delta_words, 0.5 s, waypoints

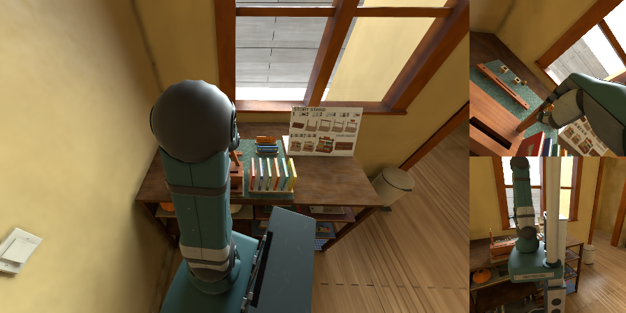R -19 563 586, 7 97 22, 3 -22 98, 5, tips 16 32 124, 16 59 125, 7 45 63. Base. Head -70 47. Camera 843, 0 73 68, 100 0 0

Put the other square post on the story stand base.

R right 21 down 1 away 28 tipnear 9 tipright 1 close 5t502518494i503482493 B500500500
